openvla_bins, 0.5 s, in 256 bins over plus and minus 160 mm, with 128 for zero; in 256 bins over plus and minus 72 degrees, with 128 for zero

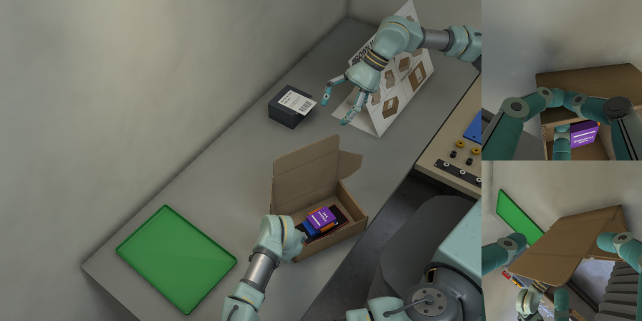R 271 -133 1260, -46 75 47, 80 58 -16, 82, tips 0 -49 147, 42 24 147, -42 24 146. L 136 240 1273, 23 32 92, -83 -43 36, 5, tips 0 8 144, 7 1 145, -14 -8 146. Base. Camera 1208, -8 -63 -77

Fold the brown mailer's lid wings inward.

128 128 128 128 128 128 146 128 128 128 128 128 128 128 128 128 132 131 129 128 124 123 37 128 128 128 128 128 128 128 128 128 128 128 128
